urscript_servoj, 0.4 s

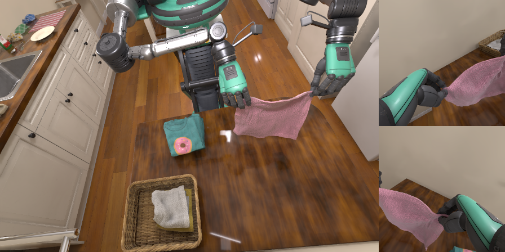R joints 79 13 -87 102 36 -82 97, 461 126 1069, 9 23 -97, 100 -4 8, 0, tips 15 49 121, 23 57 126, 3 55 126, -13 48 122, -28 51 109. L joints -1 61 9 114 66 -64 19, 465 340 1062, 5 -24 -97, -100 4 -6, 0, tips 21 -47 121, 24 -57 126, 4 -49 122, -12 -50 121, -27 -52 109. Torso joints 374. Base. Camera 853 16 1556, -56 -13 -82, 7 98 -20
servoj([1.3791, 0.2220, -1.5222, 1.7774, 0.6246, -1.4241, 1.7016]) # right
rq_move(255) # right
set_thumb([0.015, 0.049, 0.121]) # right
set_index([0.023, 0.057, 0.126]) # right
set_middle([0.003, 0.055, 0.126]) # right
set_ring([-0.013, 0.048, 0.122]) # right
set_little([-0.028, 0.051, 0.109]) # right
servoj([-0.0107, 1.0579, 0.1499, 1.9952, 1.1490, -1.1209, 0.3389]) # left
rq_move(255) # left
set_thumb([0.021, -0.047, 0.121]) # left
set_index([0.024, -0.057, 0.126]) # left
set_middle([0.004, -0.049, 0.122]) # left
set_ring([-0.012, -0.050, 0.121]) # left
set_little([-0.027, -0.052, 0.109]) # left
set_torso([0.374])
set_base([0.000, 0.000, 0.0000])

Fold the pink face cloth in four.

servoj([1.3797, 0.2195, -1.5205, 1.7747, 0.6277, -1.4276, 1.7013]) # right
set_thumb([0.020, 0.075, 0.105]) # right
set_index([0.020, 0.034, 0.116]) # right
set_middle([0.005, 0.044, 0.120]) # right
set_little([-0.027, 0.052, 0.109]) # right
servoj([-0.0070, 1.0607, 0.1468, 1.9958, 1.1464, -1.1232, 0.3408]) # left
set_thumb([0.020, -0.074, 0.105]) # left
set_index([0.019, -0.035, 0.116]) # left
set_middle([0.005, -0.046, 0.120]) # left
